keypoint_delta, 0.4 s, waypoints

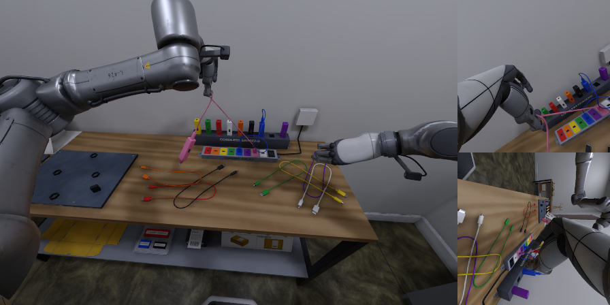R 295 369 385, -20 67 71, -96 0 -27, 14, tips 15 30 134, 16 72 135, 6 47 80, -11 44 72. L -51 205 527, 5 96 27, -15 28 -95, 28, tips 15 -21 124, 16 -83 125, 7 -47 80, -11 -43 71. Base. Head 4 42. Camera 556, 0 68 74, 100 0 0

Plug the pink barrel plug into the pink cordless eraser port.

R498499497501499501501499501t500499500i500499500m500500500r500500500 L495487498496502491499500503t499507497m500500499r500500500 B500500501 E500500
